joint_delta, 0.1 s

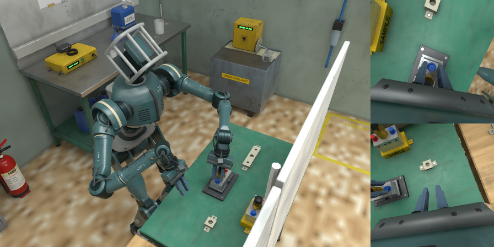R joints 54 45 -41 117 51 -101 -132, 504 -221 996, 50 1 -87, 2 -100 0, 18. L joints 83 10 -83 69 -93 77 -18, 549 -38 939, 8 -28 -96, -97 -26 0, 25. Torso joints 381. Base. Camera 1034 -831 2007, -50 59 -63, 78 63 -3

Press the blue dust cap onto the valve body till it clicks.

L528535519555507514561520 B500500500
